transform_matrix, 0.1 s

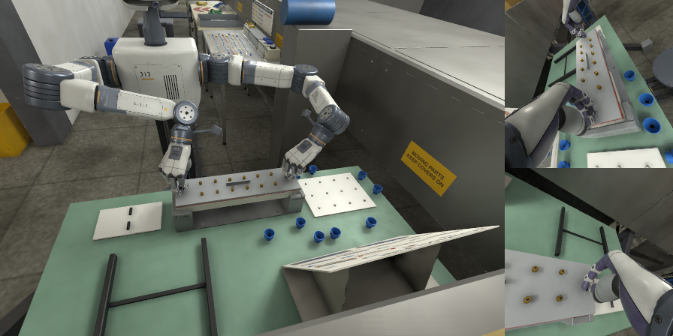R 516 48 133, 1 1 -100, 90 -43 0, 0, tips 5 48 119, 20 37 117, 8 61 127, -10 43 56, -22 41 51. L 516 404 129, 1 -1 -100, -26 97 -1, 1, tips 14 -39 123, 24 -61 127, 5 -49 123, -10 -43 56, -22 -42 50. Base. Camera 1084 97 690, -73 21 -65, 24 97 5
right matrix: 0.431 0.902 0.009 0.516 0.902 -0.432 0.008 0.048 0.011 0.005 -1.000 0.133; gripper: 0.000; thumb: 0.005 0.048 0.119; index: 0.020 0.037 0.117; middle: 0.008 0.061 0.127; ring: -0.010 0.043 0.056; little: -0.022 0.041 0.051
left matrix: -0.967 -0.256 0.008 0.516 -0.256 0.967 -0.007 0.404 -0.006 -0.009 -1.000 0.129; gripper: 0.001; thumb: 0.014 -0.039 0.123; index: 0.024 -0.061 0.127; middle: 0.005 -0.049 0.123; ring: -0.010 -0.043 0.056; little: -0.022 -0.042 0.050
base: 0.000 0.000 0.000

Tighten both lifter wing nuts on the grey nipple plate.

right matrix: 0.384 0.923 0.005 0.514 0.923 -0.384 0.000 0.041 0.002 0.004 -1.000 0.129; thumb: 0.014 0.038 0.122; index: 0.023 0.060 0.125; middle: 0.007 0.060 0.124; ring: -0.010 0.041 0.062; little: -0.021 0.039 0.057
left matrix: -0.952 -0.306 0.001 0.515 -0.306 0.952 -0.003 0.401 0.000 -0.003 -1.000 0.129; gripper: 0.000; thumb: 0.014 -0.037 0.123; index: 0.024 -0.063 0.127; middle: 0.005 -0.051 0.123; little: -0.021 -0.041 0.051
